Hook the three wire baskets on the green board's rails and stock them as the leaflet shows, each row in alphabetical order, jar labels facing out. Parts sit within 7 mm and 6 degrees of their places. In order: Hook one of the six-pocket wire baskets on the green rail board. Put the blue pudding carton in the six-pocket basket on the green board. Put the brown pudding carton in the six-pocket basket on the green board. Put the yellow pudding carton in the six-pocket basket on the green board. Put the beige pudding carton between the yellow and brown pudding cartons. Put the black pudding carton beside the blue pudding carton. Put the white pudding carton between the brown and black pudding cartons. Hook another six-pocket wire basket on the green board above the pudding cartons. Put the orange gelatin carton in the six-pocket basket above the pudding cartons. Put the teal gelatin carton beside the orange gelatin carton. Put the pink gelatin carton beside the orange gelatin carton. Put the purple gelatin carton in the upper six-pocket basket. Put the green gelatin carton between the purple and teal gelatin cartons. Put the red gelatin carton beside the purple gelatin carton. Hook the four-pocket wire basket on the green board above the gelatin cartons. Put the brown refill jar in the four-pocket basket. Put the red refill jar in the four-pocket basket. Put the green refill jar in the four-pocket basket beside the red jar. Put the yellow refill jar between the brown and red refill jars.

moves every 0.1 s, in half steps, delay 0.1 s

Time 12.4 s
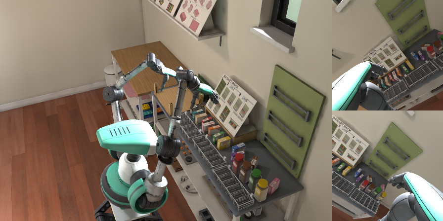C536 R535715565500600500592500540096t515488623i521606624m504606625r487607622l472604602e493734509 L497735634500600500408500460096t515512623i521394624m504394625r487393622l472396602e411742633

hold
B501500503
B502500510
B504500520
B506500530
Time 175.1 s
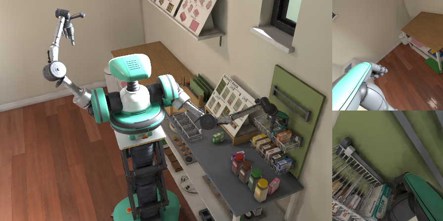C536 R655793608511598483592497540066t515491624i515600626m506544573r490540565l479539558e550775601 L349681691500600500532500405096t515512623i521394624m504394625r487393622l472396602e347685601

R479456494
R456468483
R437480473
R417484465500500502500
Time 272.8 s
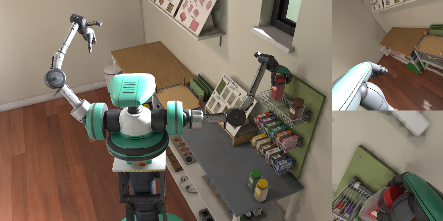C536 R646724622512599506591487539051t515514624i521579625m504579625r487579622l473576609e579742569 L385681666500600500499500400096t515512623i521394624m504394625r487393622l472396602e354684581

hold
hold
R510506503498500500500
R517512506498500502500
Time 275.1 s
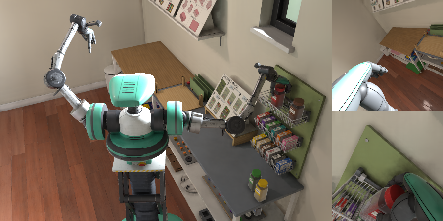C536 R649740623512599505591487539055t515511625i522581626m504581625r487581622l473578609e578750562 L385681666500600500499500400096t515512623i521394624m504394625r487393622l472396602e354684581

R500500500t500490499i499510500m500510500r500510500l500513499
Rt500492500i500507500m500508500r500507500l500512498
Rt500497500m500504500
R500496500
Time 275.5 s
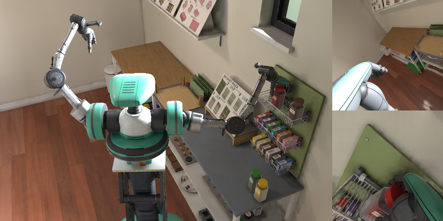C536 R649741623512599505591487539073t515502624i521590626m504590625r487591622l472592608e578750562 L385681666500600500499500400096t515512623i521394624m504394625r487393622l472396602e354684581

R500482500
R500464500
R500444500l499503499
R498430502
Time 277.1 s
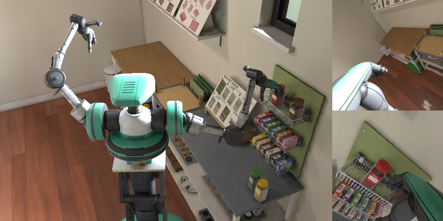C536 R628735599513599505592486537073t515502624i521590626m504591625r487591622l473591608e575763553 L385681666500600500499500400096t515512623i521394624m504394625r487393622l472396602e354684581

R480582429500502502500e444560421
R479582433500504502500e434556422
R481588439e430560440
R484592446500502500500e426564456
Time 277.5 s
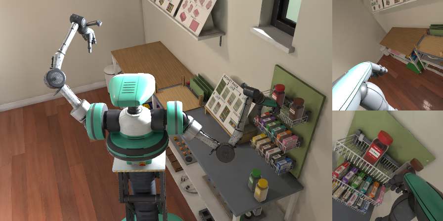C536 R624753584512599505593487534073t515502624i521590626m504591625r487591622l473591608e563777537 L385681666500600500499500400096t515512623i521394624m504394625r487393622l472396602e354684581

R487598454500502500500e423566467
R488598460500504502500e422560477
R490600467500504502500e419554485
R491602471e419550491
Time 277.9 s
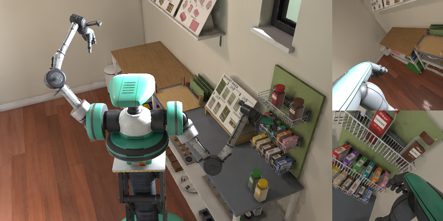C536 R621773574512599505594487532073t515502624i521590626m504591625r487591622l473591608e547790530 L385681666500600500499500400096t515512623i521394624m504394625r487393622l472396602e354685581

R493606477500502500500e418546495
R492606481500504500500
R494606485
R495606489500502500500
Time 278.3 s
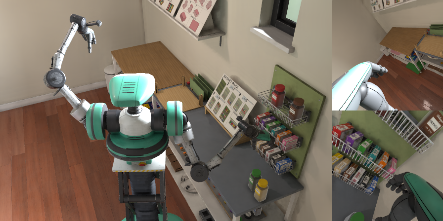C536 R619796569512599504595487530073t515502624i521590626m504591625r487591622l473591608e529800528 L385681666500600500499500400096t515512623i521394624m504394625r487393622l472396602e354684581

R497608494
R498608496
R498600498
R498590498
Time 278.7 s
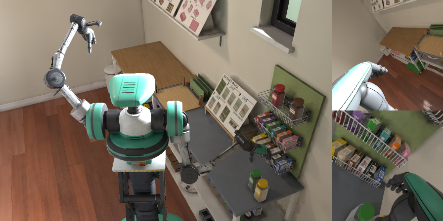C536 R619819568512599504595487529073t515502624i521590626m504591625r487591622l473591608e517806531 L385681666500600500499500400096t515512623i521394624m504394625r487393622l472396602e354684581

R498574500
R500554500e484500498
R500528500e493496491
Re497498494
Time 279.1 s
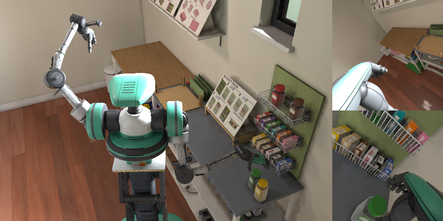C536 R618835568512599505595487529073t515502624i521590626m504591625r487591622l473591608e511807533 L385681666500600500499500400096t515512623i521394624m504394625r487393622l472396602e354684581

hold
hold
R500514500e499492488
R502532502e498486478
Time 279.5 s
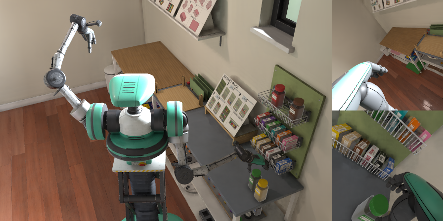C536 R618836568512599505595487529073t515502624i521590626m504591625r487591622l473591608e511807532 L385681666500600500499500400096t515512623i521394624m504394625r487393622l472396602e354684581

R502544502502500500500e499486476
R500550502e498488482
R500548500e497494490
R502542502500500498500e501494492
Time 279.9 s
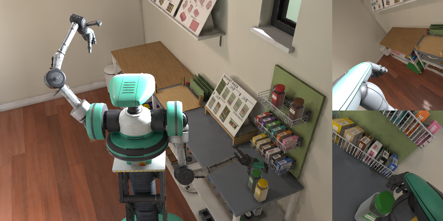C536 R618845568512599505595487529073t515502624i521590626m504591625r487591622l473591608e511804528 L385681666500600500499500400096t515512623i521394624m504394625r487393622l472396602e354684581

R502536502e503492490
R500526502e503492490
R500514500
hold
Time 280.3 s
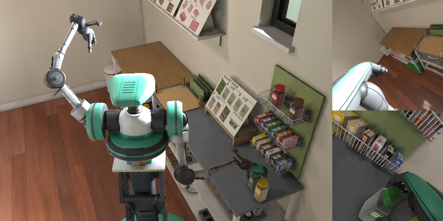C536 R619853569512599505595487529073t515502624i521590626m504591625r487591622l473591608e511803526 L385681666500600500499500400096t515512623i521394624m504394625r487393622l472396602e354684581

hold
hold
Rt500505500i500496500m500495500r500496500l500494501
Rl500494501
Ri500496500m500495500r500495500l500497500
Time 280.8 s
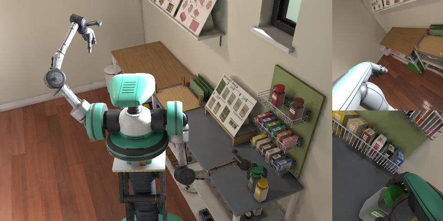C536 R619854568513599505595486529071t515503624i521589626m504590625r487590622l473589609e512803526 L385681666500600500499500400096t515512623i521394624m504394625r487393622l472396602e354684581

Rt500504500i500496500m500495500r500495500l499502499
Rt500504500i500496500m500495500r500495500l499503498
Rt500504500i500496500m500495500r500495500l499504498
Rt500504500i500496500m500495500r500495500l499508498
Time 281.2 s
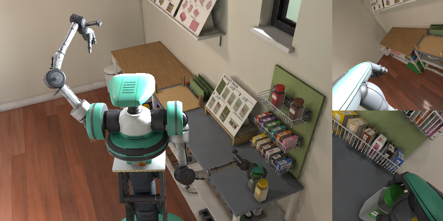C536 R619854568513599505595486529059t515509624i521584626m504583625r487583622l473583611e512803526 L385681666500600500499500400096t515512623i521394624m504394625r487393622l472396602e354684581

Rt500504500i500495500m500499500r500495500
Rt500499500i500495500m500501500r500499500
Rt500501500i499500500m500499500
Rt501512499i499496499m500496499r500498500
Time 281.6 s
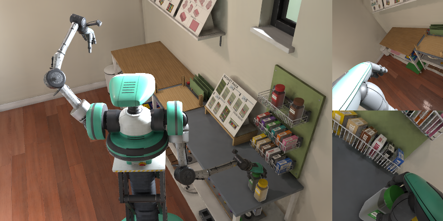C536 R619854568513599505595486529055t515510624i521579626m504581626r487580622l472590609e512803526 L385681666500600500499500400096t515512623i521394624m504394625r487393622l472396602e354684581

Rt502524497i500490499m500493499r500497499l500499500
Rt502530494i500485498m500491498r501496499
Rr501495499l500499500
Rt501529494i499483497m500489498l500498501
hold
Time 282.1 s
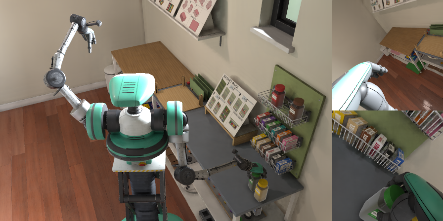C536 R619854568512599505595487529051t516514624i521580626m504580625r487580621l472589609e512803526 L385681666500600500499500400096t515512623i521394624m504394625r487393622l472396602e354684581

R500488502i500483497
R500470502m501490498l500501500
R500446500
R500422500
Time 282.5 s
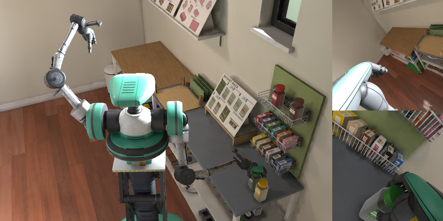C536 R619851569512599505595487529051t516513625i521579625m504579625r488579621l472588610e512802526 L385681666500600500499500400096t515512623i521394624m504394625r487393622l472396602e354684581

R500404504
R499394508
R496390516
R496390522500498500500
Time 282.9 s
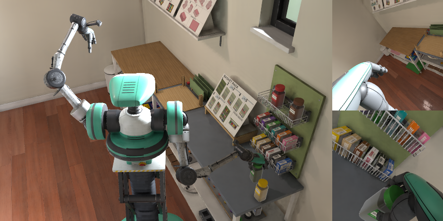C536 R618833569513599505595486529051t516513625i521579625m504579625r488579621l472588610e514799522 L385681666500600500499500400096t515512623i521394624m504394625r487393622l472396602e354684581

R495392528
R494392534500496500500
R492392539
R489396543
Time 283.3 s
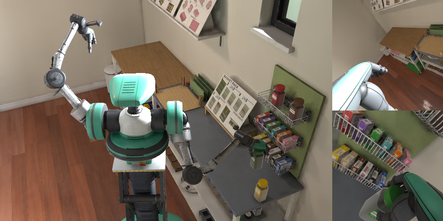C536 R617810574513599505594486531051t516513625i521579625m504579625r488579621l472588610e523795519 L385681666500600500499500400096t515512623i521394624m504394625r487393622l472396602e354684581

R489398545500498500500
R488398549500496500500e575466510
R488400551e579460515
R486402553500498500500e582458523
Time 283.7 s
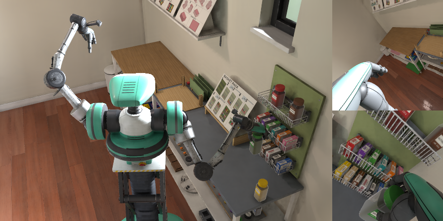C536 R615788584513599506594486532051t516513625i521579625m504579625r488579621l472588610e537789521 L385681666500600500499500400096t515512623i521394624m504394625r487393622l472396602e354684581

R486402555500498500500e583456533
R485404559500496500500e582452541
R487404559e581442549
R487406559500498500500e576440555
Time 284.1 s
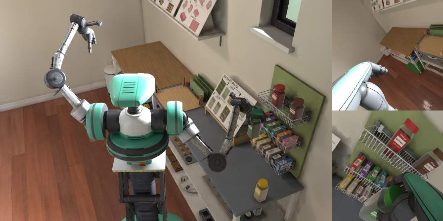C536 R612767595513599506593486534051t516513625i521579625m504579625r488579621l472588610e554780528 L385681666500600500499500400096t515512623i521394624m504394625r487393622l472396602e354684581

R491406561500498500500t500530493i499485497e572434562
R497408564500496500500
R503410567
R511412568500498500500
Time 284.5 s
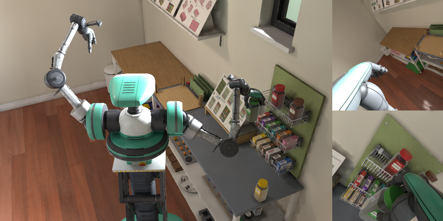C536 R611747608513599505592486536051t515513625i521579625m504579625r488579621l472588610e570766541 L385681666500600500499500400096t515512623i521394624m504394625r487393622l472396602e354684581

R521416569500498500500
R534424570500496498500
R549436568
R563452563500498498500
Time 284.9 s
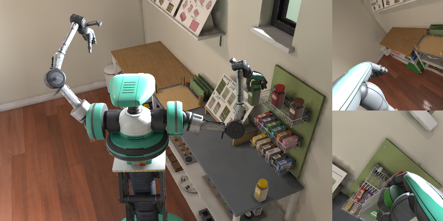C536 R615730623512599505592487538051t515513624i521579625m504579625r488579621l472588610e578751558 L385681666500600500499500400096t515512623i521394624m504394625r487393622l472396602e354684581

R576472555
R583490546
R575500534
R560502525
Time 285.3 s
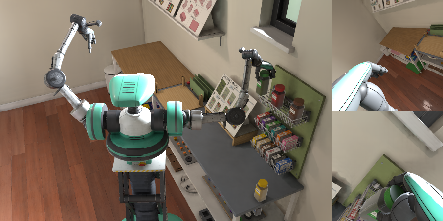C536 R630723635511599505591488539051t515513624i521579625m504579625r488579621l472588610e579741571 L385681666500600500499500400096t515512623i521394624m504394625r487393622l472396602e354684581

R539502512
R518500504
hold
hold
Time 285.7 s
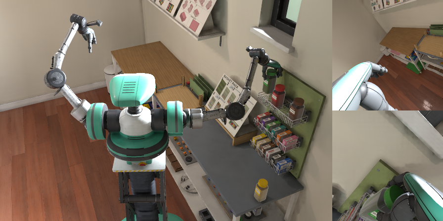C536 R639724639512599505591487539051t515513624i521579625m504579625r488579621l472588610e579737575 L385681666500600500499500400096t515512623i521394624m504394625r487393622l472396602e354684581

hold
R510504501498500500500
R518512502
R516524502498498500500
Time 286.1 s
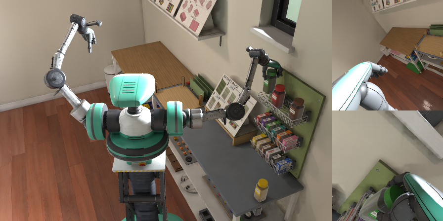C536 R640724639512599505591487539051t515513624i521579625m504579625r488579621l472588610e579738575 L385681666500600500499500400096t515512623i521394624m504394625r487393622l472396602e354684581

R508536501
R500542498
R498542498
R498538498t499530493i500485498r500496500
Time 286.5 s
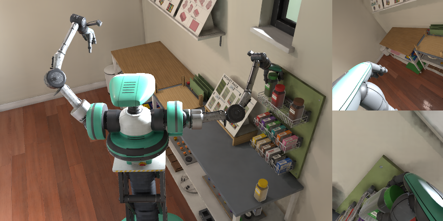C536 R642731639513599504591487540051t515513624i521579625m504579625r488579621l472588610e579741572 L385681666500600500499500400096t515512623i521394624m504394625r487393622l472396602e354684581

R498532500
R498524500
R498518500
R498508500
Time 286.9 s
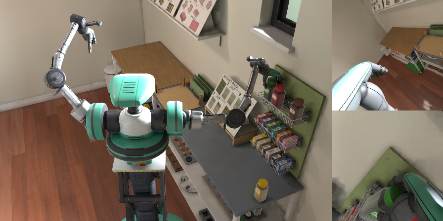C536 R642739639513599504591487539051t514513624i521579625m504579626r487579622l472588610e579744568 L385681666500600500499500400096t515512623i521394624m504394625r487393622l472396602e354684581

hold
hold
hold
R502502500t501522496i500489498m500492498r500496500
